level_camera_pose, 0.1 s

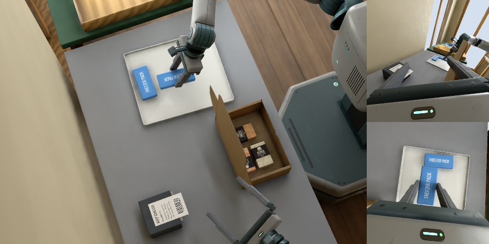R -96 1771 829, -36 93 -10, -27 0 96, 57. L 61 1621 356, -68 14 72, 64 -36 68, 128. Base. Camera 1850, -4 94 35, 100 4 0
R476943457464593490473500596057 L515905339432514572564464568128 B500500500

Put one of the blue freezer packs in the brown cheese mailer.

R487932455464593490472500596044 L515905339432514572564465568128
